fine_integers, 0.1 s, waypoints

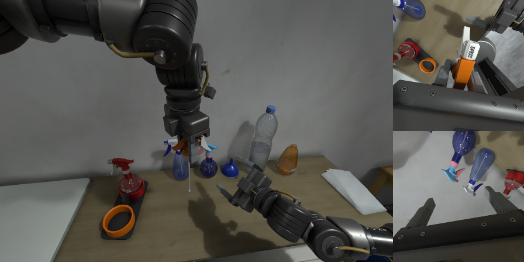R 526 -69 200, 80 55 -23, -55 54 -63, 105. L 442 58 351, 1 -3 -100, -75 -66 2, 32. Camera 128 7 630, 83 8 -56, 10 -100 0
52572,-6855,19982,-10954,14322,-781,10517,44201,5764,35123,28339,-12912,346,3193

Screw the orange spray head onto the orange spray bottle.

57510,-16447,14982,-16050,11443,-8508,10555,42929,4421,36123,28465,-13277,-32,0
